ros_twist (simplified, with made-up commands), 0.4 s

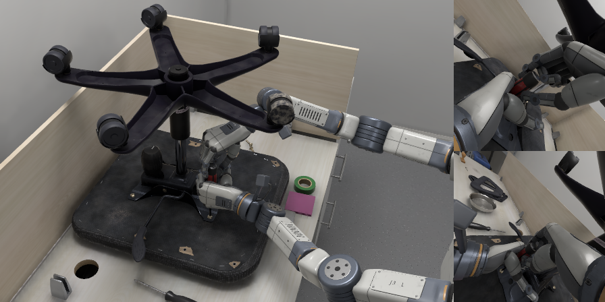R 648 -93 211, 21 23 -95, 64 70 32, 10, tips 15 30 124, 15 65 125, 7 44 69, -10 42 62, -22 40 56. L 683 -143 178, 57 -82 1, -82 -57 -1, 26, tips 15 6 124, 19 -34 70, 6 -36 70, -9 -32 71, -19 -33 66. Camera 344 779 1033, 23 -74 -63, -95 -32 3

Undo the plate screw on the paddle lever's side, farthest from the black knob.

right_twist: {linear: {x: 0.000, y: 0.000, z: 0.000}, angular: {x: 0.00, y: 0.00, z: 0.00}}
right_gripper: {position: 0.000}
right_thumb: {thumb_x: 0.004, thumb_y: -0.017, thumb_z: 0.005}
right_index: {index_x: -0.001, index_y: 0.020, index_z: 0.008}
right_middle: {middle_x: 0.000, middle_y: 0.000, middle_z: 0.000}
right_ring: {ring_x: 0.000, ring_y: 0.000, ring_z: 0.000}
right_little: {little_x: 0.000, little_y: 0.000, little_z: 0.000}
left_twist: {linear: {x: 0.000, y: 0.000, z: 0.000}, angular: {x: 0.00, y: 0.00, z: 0.00}}
left_gripper: {position: 0.029}
left_thumb: {thumb_x: 0.000, thumb_y: 0.000, thumb_z: 0.000}
left_index: {index_x: 0.004, index_y: -0.008, index_z: 0.000}
left_middle: {middle_x: 0.000, middle_y: 0.000, middle_z: 0.000}
left_ring: {ring_x: 0.000, ring_y: 0.000, ring_z: 0.000}
left_little: {little_x: 0.000, little_y: 0.000, little_z: 0.000}
